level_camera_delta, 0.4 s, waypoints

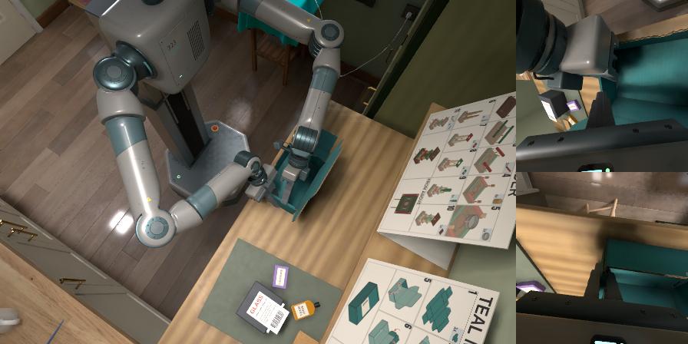R 58 1130 314, 40 88 -26, 54 0 84, 9. L 85 1061 303, -20 84 -51, 45 54 71, 0. Base. Camera 2053, -1 93 36, 100 1 0

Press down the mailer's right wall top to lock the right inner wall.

R499506500500500500498 L508468523506498493515 B500500500
